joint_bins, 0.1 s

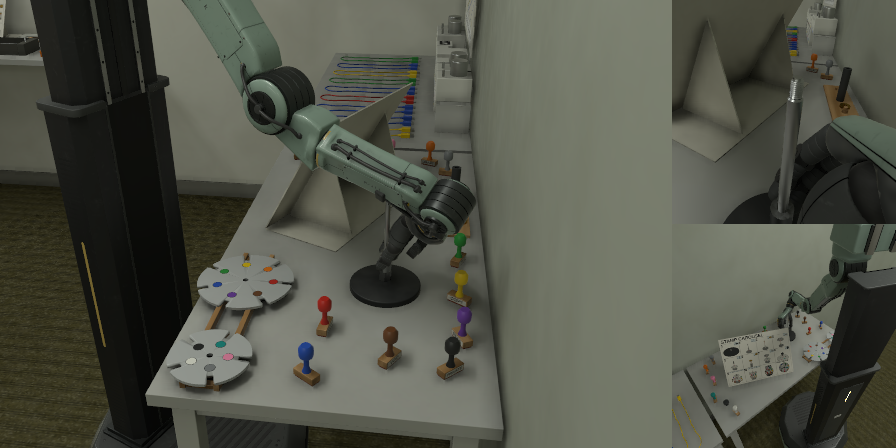R joints 1 30 46 33 -109 -89, 488 87 74, -49 -8 -87, -16 99 1, 28, tips 19 33 148, 31 79 150, 8 79 149, -13 48 80. Torso joints 798. Base. Camera 956 -895 728, -45 76 -47, 86 51 0

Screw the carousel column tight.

123 134 116 119 127 113 60 128 128 128 128 128 128 128 128 128 128 128 128 128 128 128 128
